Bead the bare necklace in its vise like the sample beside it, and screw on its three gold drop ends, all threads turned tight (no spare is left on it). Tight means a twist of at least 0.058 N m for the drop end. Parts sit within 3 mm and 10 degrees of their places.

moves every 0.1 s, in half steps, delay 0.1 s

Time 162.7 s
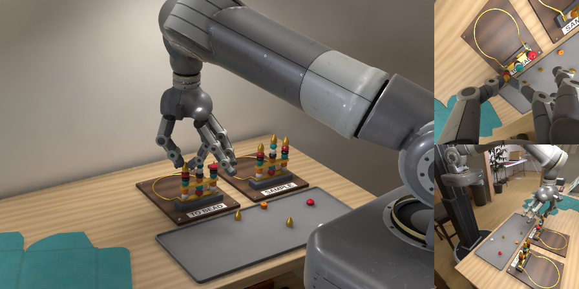C525 R488664580500600500592500460007t500484677i530600674m500514679r470610669e498565486

R502500500500596500500
R500500500500578500500e485532489
R500500500500552500500
R500502500500522500500
hold
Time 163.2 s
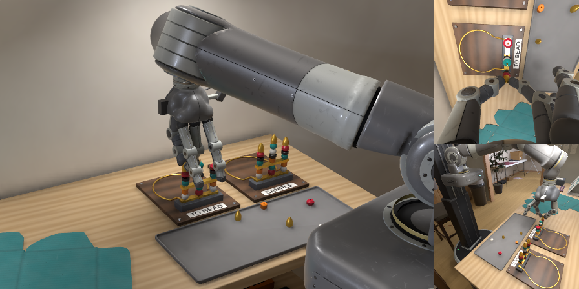C525 R488665580500600500552500414006t500484677i530600674m500514679r470610669e495571484

hold
R502498500t500503498m500495498r500501500
R502496500500496500500t500501500m500499500
R500496500500474500500t500499500m500501500
R500498500500448500500t500497500m500503500r500499501
R500498500500422500500t500496500m500504500r500500501
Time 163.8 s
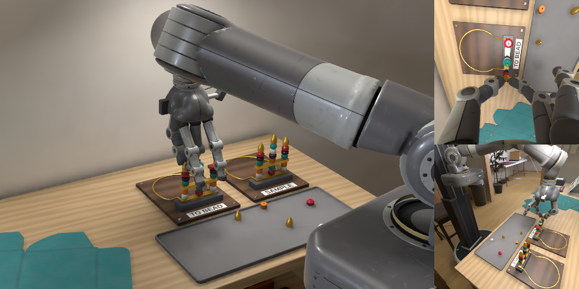C525 R488664580500600500563500423009t500483677i530600674m500515679r470610669e496568485

R500498500500404500500t500496500m500504500
R500498500500396500500i500511494r500506495
R500498500500394500500t500499499i500516490m500500499r500511491e519468511
R500498500500392500500t500501499i500516489r500510492
R500500500500390500500i500513490
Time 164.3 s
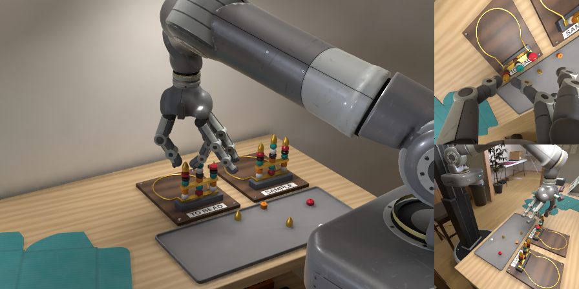C525 R488664580500600500600500507016t500479676i530612667m500518678r470612667e502559489

R500498500500390502500i500509493r500506495
R500498500500390500500i500506495
R500500500500388500500i500503497r500505496e525476518
R500500500500388500500
R500500500500390500500r500505496
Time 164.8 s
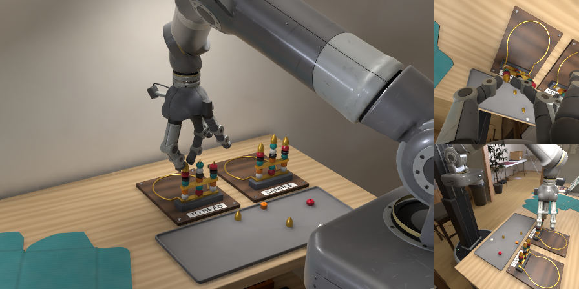C525 R488664580500600500541500591015t500480676i530623658m500518678r470616665e510550494

R500498500500390500500r500505496
R500500500500390500500i500501500r500505496
R500500500500390500500r500505496
R500500500500390500500r500504496e525488520
R500498500500390500500
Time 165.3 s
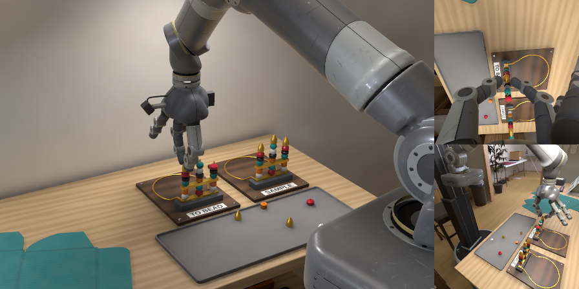C525 R488664580500600500439499579015t500480676i530625656m500518678r470622659e518545500

R500500498500388500500
R502500500500390498500
R502500500500390498500
R498500500498388500500
R500498500498390500500
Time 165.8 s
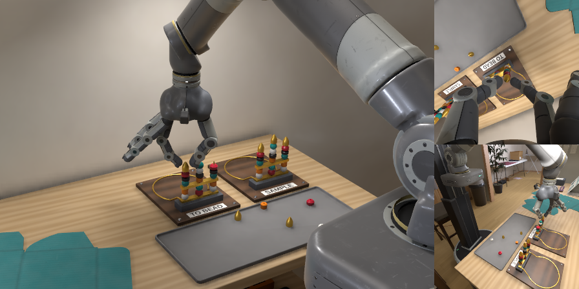C525 R488664580500600500402500483015t500480676i530625657m500518678r470624657e527542506

R502498500500390500500e527494516
R500500498500390500500
R500504498500390500500
R502506502500408500500
R500506502500432500500
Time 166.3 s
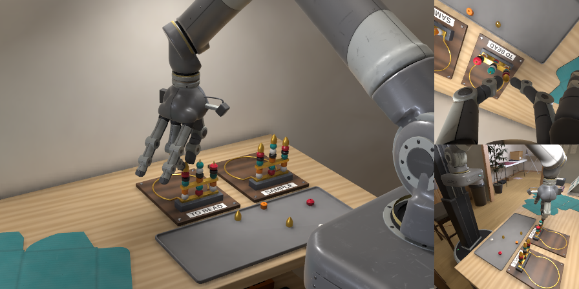C525 R488664579500600500467500406015t500480676i530625657m500518678r470624657e535541511

R498502500500460500500
hold
hold
R502500500
Rt500503500m500498500
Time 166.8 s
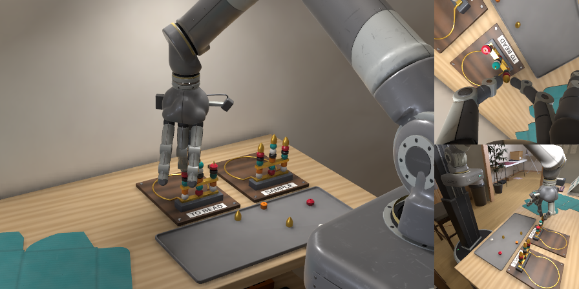C525 R488665580500600500491500400015t500480676i530625657m500518678r470624657e537542512

Rt500505500m500495500
Rt500505500
Rt500505500m500495500
Rt500502499m500497499r500500501
Rt500504498i500496503m500493497r500495505
Ri500493506r500493506
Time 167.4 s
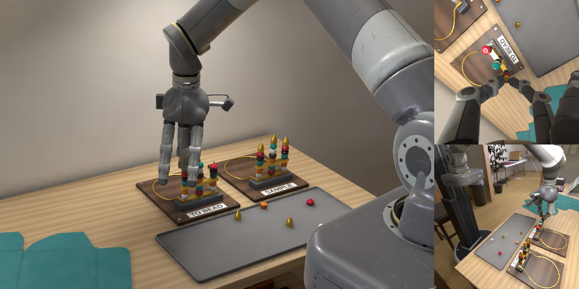C525 R488665580500600500491500400008t500483676i530625657m500514679r470625657e537542512

R500500500500520500500t500506498i500493506m500492497r500491508
R500500500500546500500i500492506r500492506
R500500500500574500500i500492506r500492506e477500485
R500500500500598500500i500492506m500492497r500494505
R500500500500608500500i500492505r500494504
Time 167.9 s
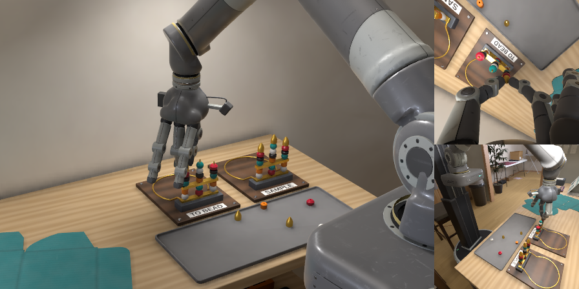C525 R488665580500600500449500414007t500484676i530613667m500514678r470612667e532542509

R500500500500612500500r500498501
R500500500500612500500
R500500500500610500500i500496502r500505496e464506476
R500500500500610500500i500495503
R500500500500612500500
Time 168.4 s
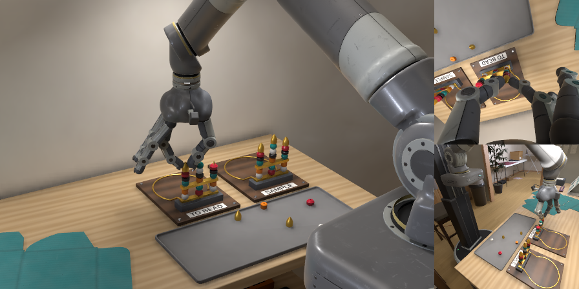C525 R488665580500600500400500504006t500484676i530604672m500514678r470604672e523543504

R500500502500610500500
R500500502500610500500
R502500500500612500500
R502500500500612500500e464520474
R502500500500610498500
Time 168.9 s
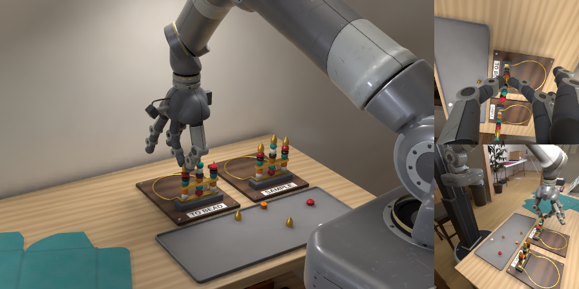C525 R488665580499600500457500590006t500484676i530601674m500514678r470605672e515547498

R500500500500610498500
R502500500500610500500
R502500500500610500500
R502500500500612500500
R502500500500612500500
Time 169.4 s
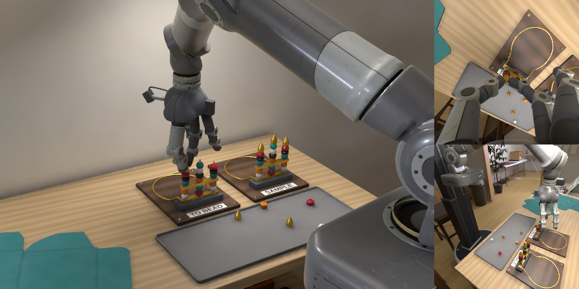C525 R488665580500600500559500580006t500484676i530601674m500513678r470605672e507554492

R502500500500610500500e469534478
R500502500500610500500
R500502500500608498500
R500500500500608498500
R500500500500606500500
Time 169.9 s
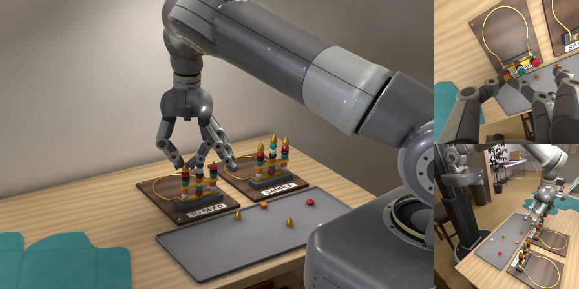C525 R488665580500600500599500486006t500484676i530601674m500513678r470605672e499563487

R500500500502606500500
R500500500500594500500
R500502500500572500500e487530491
R500502500500544500500
R500500498500518500500
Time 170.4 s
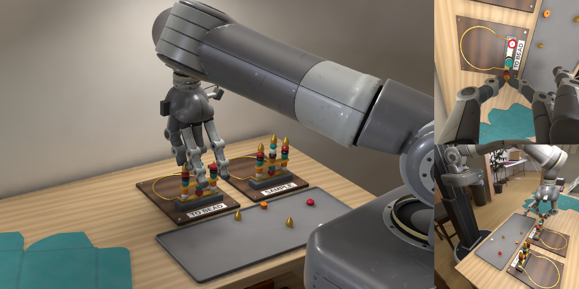C525 R488665580500600500555500417006t500484676i530601674m500513678r470605672e495571484

hold
hold
R500500500t500504498m500495498r500505497
R500498500500492500500t500501500m500499500r500502499
R502496500500456500500t500499500m500501500r500499500
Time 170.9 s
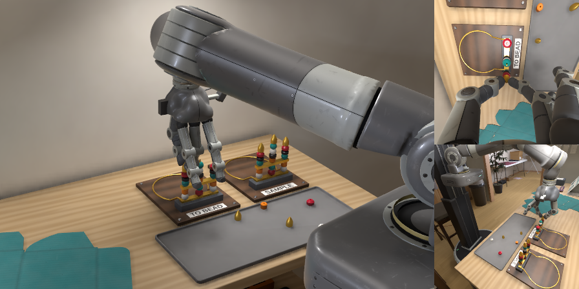C525 R488664580500600500554500416006t500484676i530601674m500514678r470607671e495571484

R502494500500418500500t500498500m500502500r500498501
R500496500500402500500t500497500m500504500
R500498500500400500500t500495500i500502499m500505500r500502499e515470511
R500500502500400500500t500494500i500512492m500506500r500511493
R500500500500400500500i500516490r500513491
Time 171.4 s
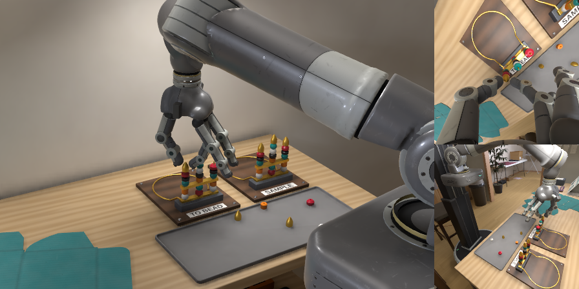C525 R488664580500600500599500489017t500479676i530604672m500519678r470608670e500562487

R500492500500400500500i500516489r500514489
R500488500500400500500i500512491r500508494
R500492500500400500500r500505496
R500500500500400500500i500505496r500505496
R502506500500400500500i500503497r500504496e523480517
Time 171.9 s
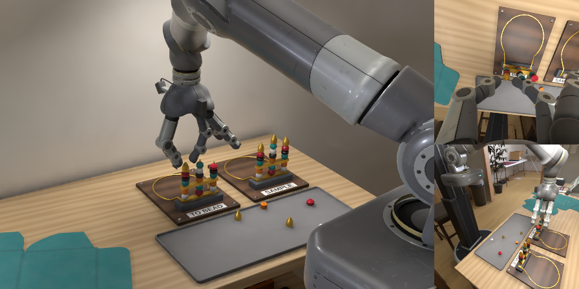C525 R488663580500600500564500576022t500476676i530622659m500521678r470622660e507552492

R500508500500402500500
R500506500500402500500i500503497r500502498
R500500502500400500500i500504496
R500500500500400500500
R498498500500400500500e523486517
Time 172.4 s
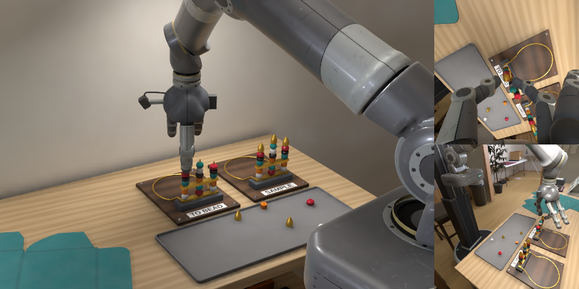C525 R488664580500600500473499596022t500476676i530622660m500521678r470625657e515547497

R500500498500400500500i500503497
R500500500500400500500
R502506500500402500500
R500514500500408500500i500503497
R500518500500444498500
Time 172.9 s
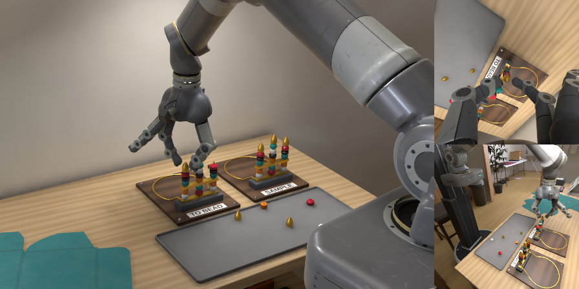C525 R488665580500600500406500534022t500476676i530620661m500521678r470625657e522544503

R500516500500482500500
R500510498i500503497
hold
R500500500i500503497
Ri500503497
Rt500505500i500506494m500496500
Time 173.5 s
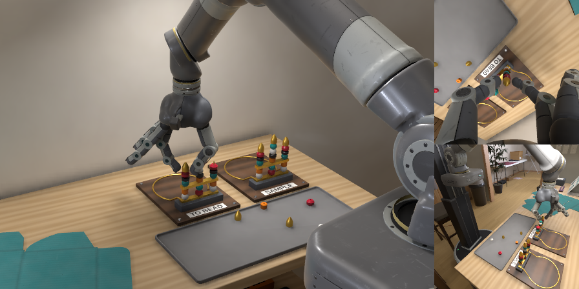C525 R488668580500600500404500526021t500477676i530617663m500521678r470625657e522545504

Rt500506500m500495500
Rt500506500m500495500
Rt500506500m500495500
Rt500502499m500499499
Rt500506497i500504496m500491496r500497502
Rt500511495i500501499m500483493r500493506
Rt500515493i500497503m500478490r500492506
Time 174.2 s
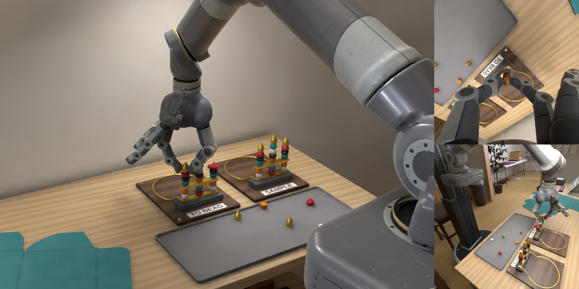C525 R488668580500600500404500526011t500482676i530618663m500516678r470622659e522545504

R500500500500504500500i500495504m500479491r500492506
R500500500500526500500i500494504r500492506
R500498500500550500500i500494504r500492505
R500498500500572500500i500495503r500492505
R500498500500588500500i500494504r500492505e469514480
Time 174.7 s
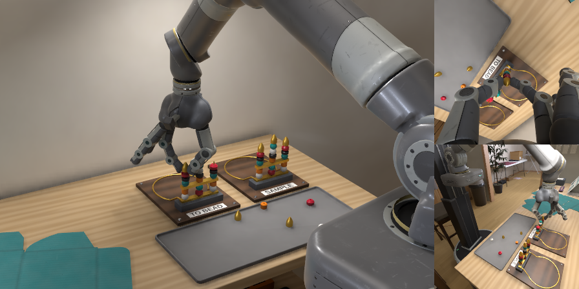C525 R488668580500600500414500552009t500483676i530610669m500515677r470610668e520546502

R500498500500594500500i500494504r500492505
R500498500500594500500i500495503r500492504
R500498502500594500500i500498501r500492504
R500498502500592500500r500493503
R500498502500578500500t500514494i500499500
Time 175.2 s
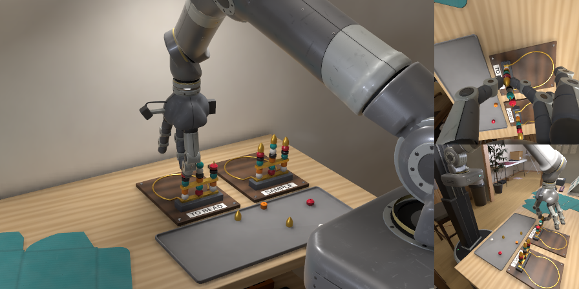C525 R488668580500600500488500599009t500483676i530603673m500515677r470598674e512550497

R500498500500560500500
R500498502500534500500i500497501r500499501
Ri500496502
Ri500495502
hold
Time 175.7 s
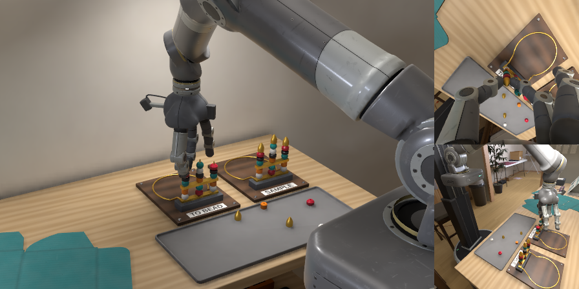C525 R488668580500600500525500597009t500483676i530598675m500515677r470595676e510552495

R500500500500500500500i500496501
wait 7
Rt500514495m500481492
Rt500507498m500490497
Rt500499500m500500501
Rt500498500m500501500
Rt500497499m500502499
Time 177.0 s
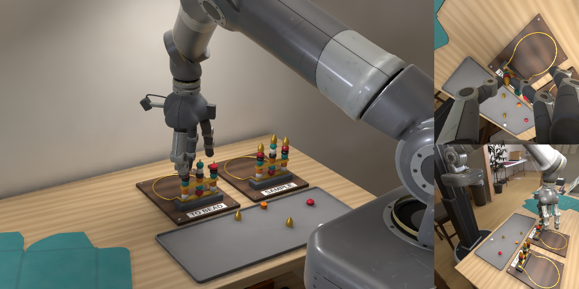C525 R488668580500600500525500597013t500481676i530594676m500517678r470594676e510552495

Rt500497499m500503499
Ri500502499r500502499
Ri500506498r500506497
Ri500515492r500516491
R500500500500474500500t500499501i500517490m500501501r500520488
R500498500500436500500i500516490r500519487
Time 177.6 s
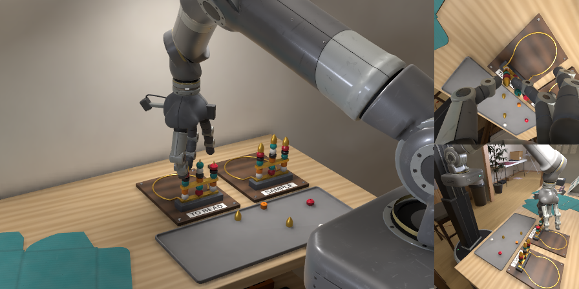C525 R488668580500600500517500599019t500478675i530607669m500520678r470609669e510552496

R500498502500414500500i500513491r500514490
R500498500500408500500i500510493
R500500500500408500500i500508494r500505496
R500498500500408500500
R500500500500408500500
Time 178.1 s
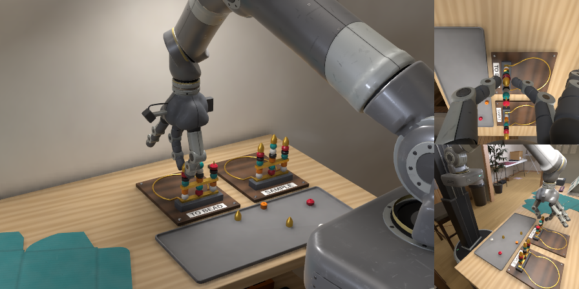C525 R488668580500600500435500576021t500477676i530624658m500521678r470624658e518547501

R500500500500410500500r500501499e523490515
R500498500500434500500
R500500498500472500500
hold
R500500500
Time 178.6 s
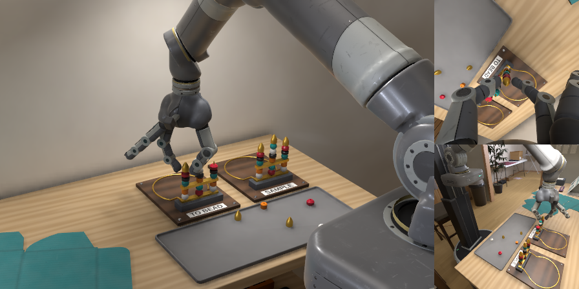C525 R488668580500600500407500538021t500477676i530624657m500521678r470624657e522545503

Rt500502500m500498500
Rt500506500m500494500
hold
Rt500506500m500494500
Rt500502499m500497499
Rt500507497i500498501m500489495r500496503
Rt500512494i500494505m500481491r500493506
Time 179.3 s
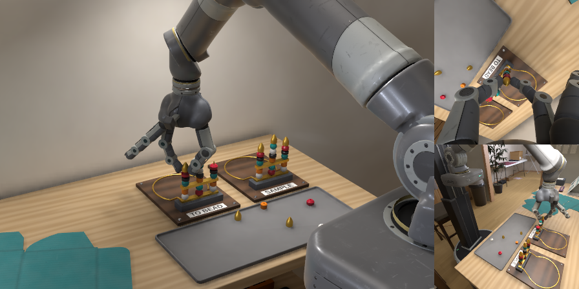C525 R488668580500600500408500538012t500481677i530624657m500516679r470624657e522545503

Rt500515493i500491507m500478489r500492506
Rt500514494i500493506r500492506
R500498500500516500500t500514494i500495503m500478490r500492506
R500498500500540500500i500498502r500492505
R500498500500560500500i500496502r500492505
